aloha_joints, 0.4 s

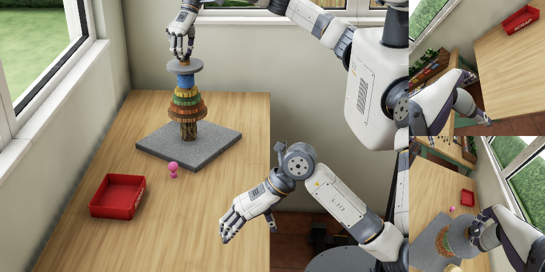R joints 117 61 -102 79 118 -72 -30, 592 -350 347, -1 -1 -100, 68 74 -1, 25, tips 16 27 124, 24 67 125, 6 67 126, -10 43 56, -22 41 51. L joints 19 46 -3 126 41 -96 27, 492 321 161, 0 0 -100, -100 0 0, 96, tips 15 12 123, 21 -106 124, 4 -106 125, -13 -107 122, -28 -104 102. Torso joints 607. Base. Camera 658 1204 958, -7 -86 -51, -99 10 -3
[0.324, 0.795, -0.054, 2.193, 0.724, -1.672, 0.465, 1.00, 0.015, 0.012, 0.123, 0.021, -0.106, 0.124, 0.004, -0.106, 0.125, -0.013, -0.107, 0.122, -0.028, -0.104, 0.102, 2.036, 1.069, -1.781, 1.386, 2.066, -1.253, -0.527, 0.26, 0.016, 0.027, 0.124, 0.024, 0.067, 0.125, 0.006, 0.067, 0.126, -0.010, 0.043, 0.056, -0.022, 0.041, 0.051, 0.607, 0.000, 0.000, 0.000]

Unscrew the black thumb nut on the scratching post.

[0.322, 0.796, -0.051, 2.200, 0.725, -1.675, 0.468, 1.00, 0.015, 0.012, 0.123, 0.021, -0.106, 0.124, 0.004, -0.106, 0.125, -0.013, -0.107, 0.122, -0.028, -0.104, 0.102, 1.929, 0.980, -1.667, 1.173, 2.222, -1.479, -0.982, 0.34, 0.016, 0.022, 0.124, 0.024, 0.071, 0.125, 0.006, 0.072, 0.126, -0.009, 0.043, 0.056, -0.021, 0.041, 0.051, 0.607, 0.000, 0.000, 0.000]
